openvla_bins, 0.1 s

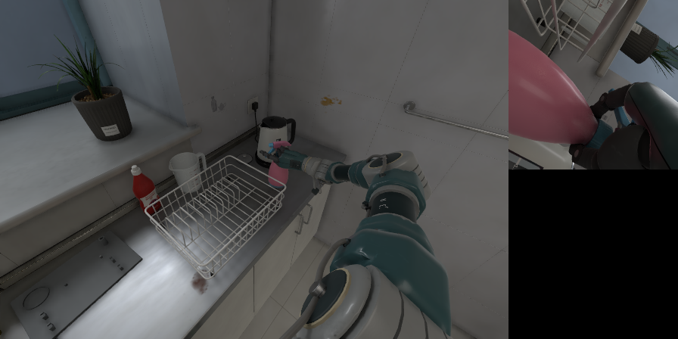R 115 -70 916, -19 -53 83, -98 11 -15, 50, tips 27 37 124, 26 72 126, 2 133 121, -10 40 66, -21 39 59. Base. Head -50 40. Camera 717, 0 -76 -65

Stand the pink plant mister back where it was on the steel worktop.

128 128 128 128 128 127 93 128 128 128 128 128 128 128 128 128 128 128 128 128 128 128 128 128 128 128 128
